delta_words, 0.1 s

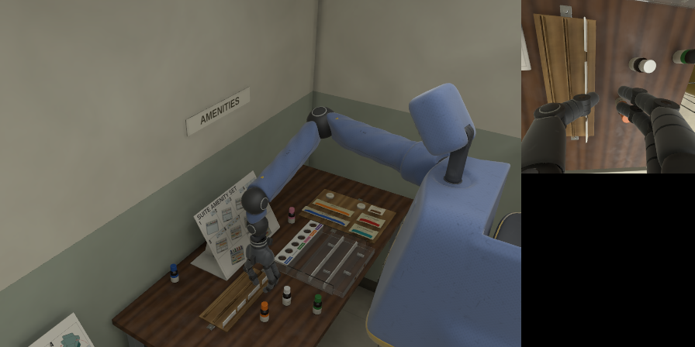R 6 1261 1308, 6 100 -4, 83 -8 -55, 30, tips 0 -27 177, 15 26 178, -15 26 178. Base. Camera 1365, 0 52 86, 100 0 0

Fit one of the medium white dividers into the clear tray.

R left 45 down 4 near 33 tipaway 0 open 1t500500500i500500500m500499500
